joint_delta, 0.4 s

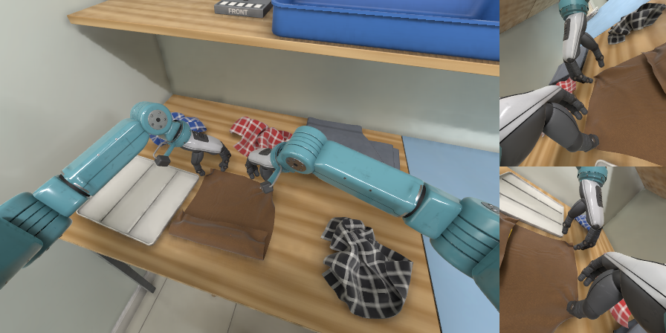R joints 68 15 -74 87 44 -61 28, 532 40 837, -1 0 -100, 73 68 0, 43, tips 15 18 124, 21 75 125, 4 76 125. L joints 50 33 -37 86 68 -71 -33, 555 180 837, 0 0 -100, -49 87 0, 43, tips 15 -18 125, 21 -76 126, 4 -76 126. Torso joints 271. Base. Head 9 49. Camera 160 12 1323, 65 10 -75, 15 -99 0

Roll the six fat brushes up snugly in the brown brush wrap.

R518503494434638564283501t500500500i500500500m500500500 L553462483381575452306499t500500500i500500500m500500500 B500500500
